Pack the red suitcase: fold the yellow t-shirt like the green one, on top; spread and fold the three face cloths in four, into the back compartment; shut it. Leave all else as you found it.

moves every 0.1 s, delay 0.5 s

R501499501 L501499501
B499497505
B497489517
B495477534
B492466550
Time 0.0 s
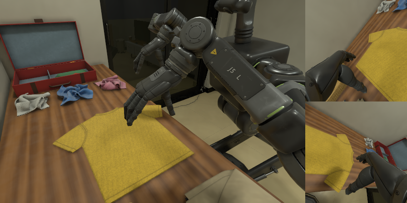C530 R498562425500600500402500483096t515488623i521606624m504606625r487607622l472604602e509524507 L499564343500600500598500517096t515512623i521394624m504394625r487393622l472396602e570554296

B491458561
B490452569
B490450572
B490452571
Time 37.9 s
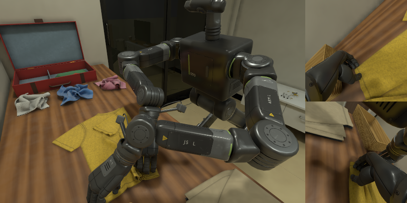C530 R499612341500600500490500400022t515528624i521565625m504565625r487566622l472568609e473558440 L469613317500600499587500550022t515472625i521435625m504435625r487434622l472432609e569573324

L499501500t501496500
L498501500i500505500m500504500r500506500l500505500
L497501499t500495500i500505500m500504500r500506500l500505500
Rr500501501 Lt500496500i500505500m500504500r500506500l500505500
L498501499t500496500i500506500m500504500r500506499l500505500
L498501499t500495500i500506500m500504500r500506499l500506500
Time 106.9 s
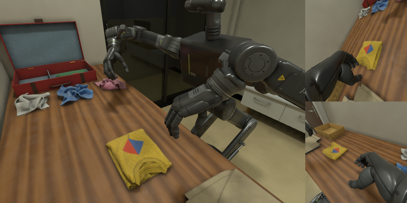C530 R463570437555575464436510424060t515509625i521584625m504584625r487585622l473587609e478542549 L522571336500600500599500487030t515476624i521431625m504431625r488430622l472428609e615555318

R491472459493515446500
R483477459495516443500
R476485460497516440500
R471495461499516439500
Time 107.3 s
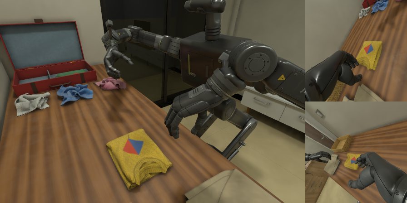C530 R470558422577535446436530429060t515509625i521584625m504584625r487585622l473587609e471541541 L522571336500600500599500487030t515476624i521431625m504431625r488430622l472428609e615554318

R467508463501516437500
R466520465503515435500
R468534467506515434500
R473547469508514433500
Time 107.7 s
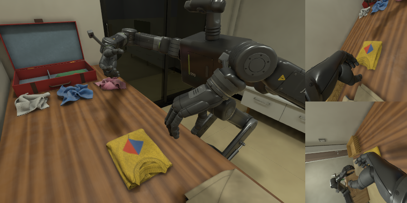C530 R466545404567474430458564436060t515509625i521584625m504584625r487585622l473587609e464544530 L522572336500600500599500487030t515476624i521431625m504431625r488430622l472428609e615554318

R481558472510514433500
R492567476511513434500e497529471
R504571480513512436500e500531473
R514572483514512437500
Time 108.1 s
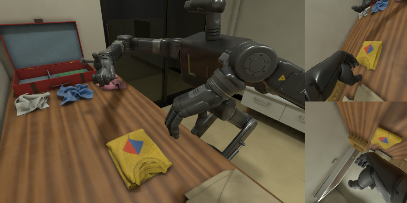C530 R449547387501440420517579441060t515509625i521584625m504584625r487585622l473587609e458552518 L522572336500600500599500487030t515476624i521431625m504431625r488430622l472428609e616554319

R516560488515512442500e502526476
R511541494515513448500e501517480
R506520499514512455500e501508484
R507509502514510458500e501505485
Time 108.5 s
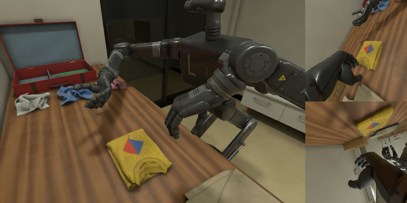C530 R440572375445478420566547442060t515509625i521584625m504584625r487585622l473587609e456561507 L522571336500600500599500487030t515476624i521431625m504431625r488430622l472428609e616554319

R512502504513507462500e501504486
R517498505512505464500e501504487
R521494505511503466500e501504488
R523491505509500469500e501504489
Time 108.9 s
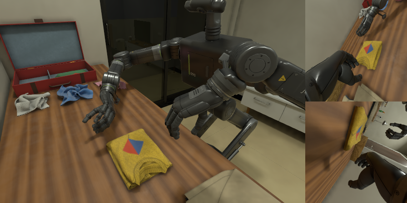C530 R445596371439541432575503434060t515509625i521584625m504584625r487585622l473587609e457572497 L522572336500600500599500487030t515476624i521431625m504431625r488430622l472428609e616554319

R524488506508498471500e501504489
R522485507507497474500e501503491
R521484507506497478500e501502492
R519485507505496481500e501503492
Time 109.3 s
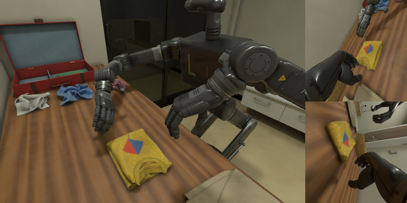C530 R451599373465578448563478426060t515509625i521584625m504584625r487585622l473587609e457574492 L522572336500600500599500487030t515476624i521431625m504431625r488430622l472428609e616554319

R516486506504496484500e501502493
R512488506504497487500e501502494
R509490505502498491500
R506493504501498494500
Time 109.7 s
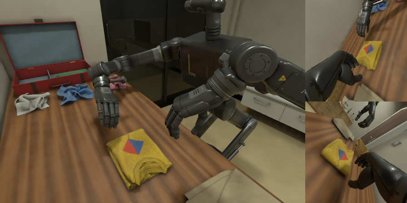C530 R460596375495590456555465424060t515509625i521584625m504584625r487585622l473587609e457575488 L522572336500600500599500487030t515476624i521431625m504431625r488430622l472428609e616554319

hold
hold
hold
hold
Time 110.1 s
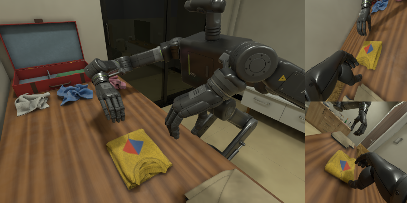C530 R468590378520591463549458424060t515509625i521584625m504584625r487585622l473587609e458576486 L522572336500600500599500487030t515476624i521431625m504431625r488430622l472428609e616554319

hold
R500499503
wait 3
R501504500t500502500i500498500m500497500r500498500l500497500
R503508498t500504500i500495500m500495500r500495500l500495500
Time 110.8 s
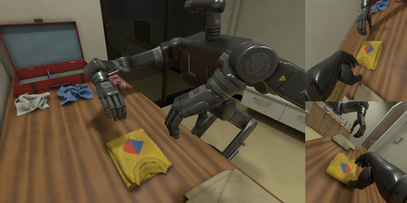C530 R469589378524590463549456424060t515509625i521584625m504584625r487585622l473587609e458577485 L522572336500600500599500487030t515476624i521431625m504431625r488430622l472428609e616554319

R505514497t500504500
R505517496t500501500i501500500m501500500
R505520496t500505500i500498500m500499500
R505520496t500501500i500499500
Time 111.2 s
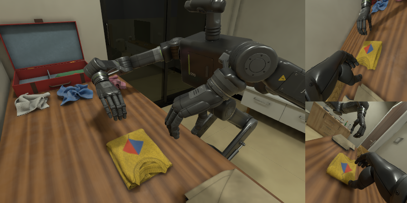C530 R469589378524590463549456424060t515509625i521584625m504584625r487585622l473587609e458577486 L522572336500600500599500487030t515476624i521431625m504431625r488430622l472428609e616554319

R505520496t500503500i500498500
R504520497t500499500
R503520497
R503520498e504507498
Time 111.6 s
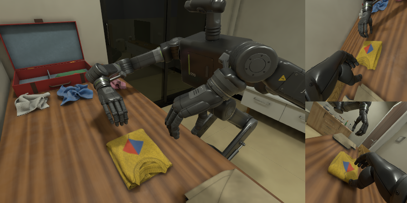C530 R470595377524590463549456424053t515512625i521581625m504581625r487580622l473582609e459579485 L522572336500600500599500487030t515476624i521431625m504431625r488430622l472428609e616554319

R502516498
R502511500
R501505500
hold
